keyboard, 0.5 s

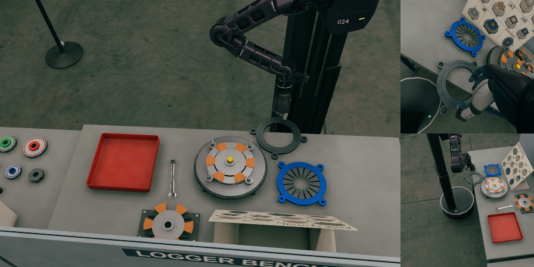R 250 1207 953, 12 94 31, -21 33 -92, 32, tips 13 9 94, 12 70 96, 5 37 62, -8 34 55, -18 33 50. Base. Camera 2170, -6 81 58, 100 7 0

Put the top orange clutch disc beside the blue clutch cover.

> a77 r19 s72 k12 e6 l8 x1 thumb 0 -7 -3 index 0 6 -5 middle 0 0 1 ring 0 0 1
